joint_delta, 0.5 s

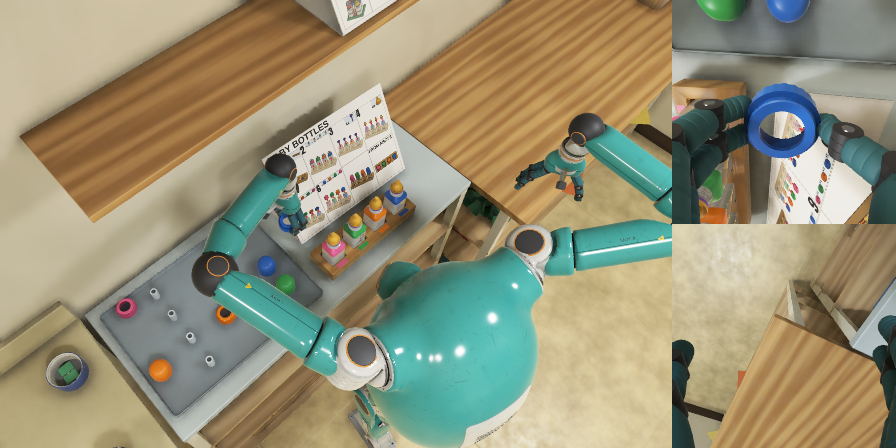R joints 84 146 -58 135 128 -96 -26, 151 -429 281, 0 0 -100, 75 66 0, 126, tips 0 -75 146, 12 74 147, -12 74 147. L joints 104 58 -85 97 -74 84 71, 466 153 168, -1 -1 -100, 98 20 -1, 43, tips 0 30 145, 12 -30 146, -12 -30 146. Torso joints 486. Base. Camera -221 445 1453, 41 -27 -87, -52 -85 2

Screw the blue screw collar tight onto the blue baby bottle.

R501501500500500500499500 L583332524445550523633485t500473491i500522494m500523494 B500500500
